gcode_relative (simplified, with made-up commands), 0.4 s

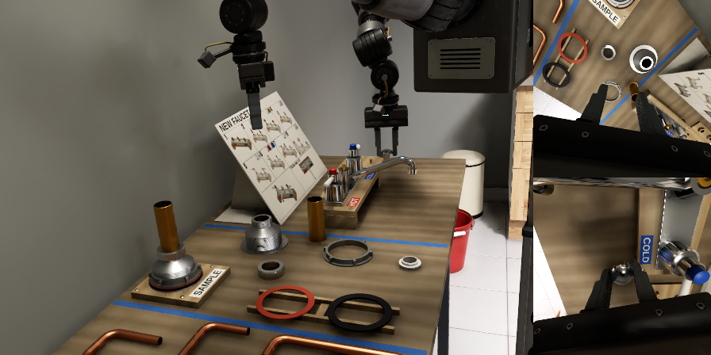R 329 -137 119, 0 0 -100, 91 41 0, 31. L 401 330 318, 0 0 -100, 64 -76 0, 42. Base. Camera -238 1139 553, 58 -75 -33, -81 -58 -10

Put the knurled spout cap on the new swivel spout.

T1 G91 G1 X44.6 Y84.2 Z29.5 A0.1 B-0.4 C29.7 S0.3
